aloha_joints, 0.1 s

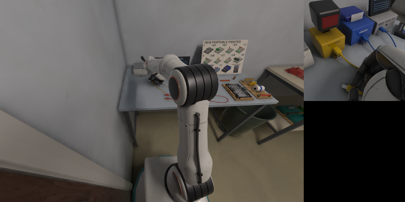R joints -13 22 92 -45 46 89, 766 108 13, 27 33 -90, 54 -83 -14, 0, tips 25 53 154, 27 81 157, 8 62 106, -14 57 94, -30 56 85. Torso joints 346. Base. Camera 21 153 562, 68 -4 -73, -5 -100 0
[-0.223, 0.392, 1.614, -0.794, 0.799, 1.551, 0.00, 0.025, 0.053, 0.154, 0.027, 0.081, 0.157, 0.008, 0.062, 0.106, -0.014, 0.057, 0.094, -0.030, 0.056, 0.085, 0.346, 0.000, 0.000, 0.000]

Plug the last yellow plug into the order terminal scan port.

[-0.235, 0.385, 1.628, -0.822, 0.799, 1.582, 0.00, 0.024, 0.053, 0.155, 0.026, 0.081, 0.157, 0.009, 0.062, 0.106, -0.014, 0.057, 0.094, -0.029, 0.056, 0.084, 0.346, 0.000, 0.000, 0.000]
